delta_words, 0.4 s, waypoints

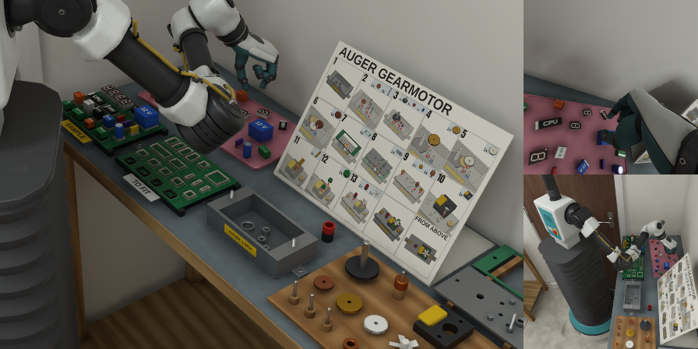R 45 927 1635, 0 100 0, 94 0 34, 12, tips 15 27 124, 15 65 125, 6 44 74, -10 40 66, -22 39 59. Base. Camera 1039, 4 58 81, 100 -6 0

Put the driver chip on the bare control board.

R right 65 down 58 away 3 cw 25t500500500i500501500m500500500r500500500l500500500 B500500500
